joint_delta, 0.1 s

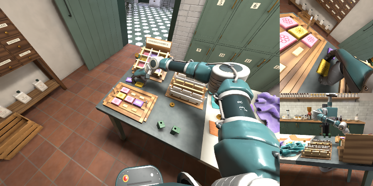R joints 84 33 -103 71 110 -40 -32, 649 -60 17, 0 1 -100, 51 86 0, 64, tips 15 7 124, 23 85 125, 7 86 125, -9 40 66, -21 39 59. Torso joints 640. Base. Camera 130 -11 555, 62 -6 -78, -10 -99 0

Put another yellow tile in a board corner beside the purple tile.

R494499503498497502499501t500499500i500500500m500500500r500500500l500500500 T503
